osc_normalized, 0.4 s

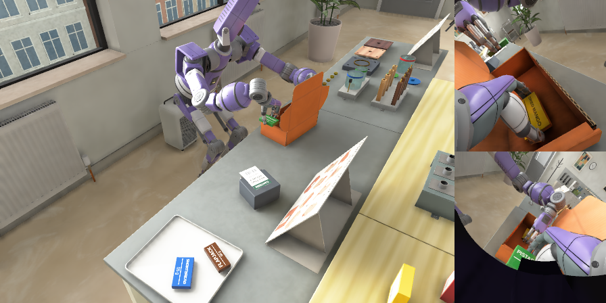R 608 -159 137, 0 0 -100, -1 100 0, 45, tips 15 16 124, 23 76 126, 7 76 125, -10 43 56. L 605 48 20, 0 1 -100, -1 100 1, 80, tips 15 0 124, 24 -95 126, 6 -95 125, -10 -43 56. Base. Camera 1381 -1116 925, -58 52 -62, 69 73 -3

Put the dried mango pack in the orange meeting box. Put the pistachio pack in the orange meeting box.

[-0.001, 0.009, 0.005, 0.000, 0.000, 0.000, 0.37, 0.000, 0.000, 0.000, 0.000, 0.000, 0.000, 0.000, 0.000, 0.000, 0.000, 0.000, 0.000, 0.000, 0.001, 0.000, 0.000, 0.000, 0.000, -0.65, 0.001, 0.080, -0.008, 0.000, -0.039, -0.007, 0.004, -0.043, 0.000, 0.000, 0.000, 0.000, 0.000, 0.000, 0.000]
